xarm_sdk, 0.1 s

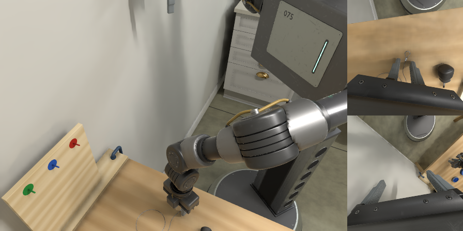R 390 -355 501, 0 0 -100, 0 100 0, 110. L 546 98 23, 0 0 -100, -30 95 0, 26. Camera 748 457 869, -31 -63 -71, -90 44 0
right.set_servo_cartesian([389.9, -355.4, 501.1, 179.9, 0.1, 180.0])
right.set_gripper_position(850)
left.set_servo_cartesian([545.8, 97.7, 22.6, 180.0, 0.0, -162.6])
left.set_gripper_position(203)

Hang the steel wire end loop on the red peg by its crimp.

right.set_servo_cartesian([389.8, -355.6, 501.1, 179.9, 0.1, 179.9])
left.set_servo_cartesian([545.8, 97.6, 16.9, 180.0, 0.0, -162.6])
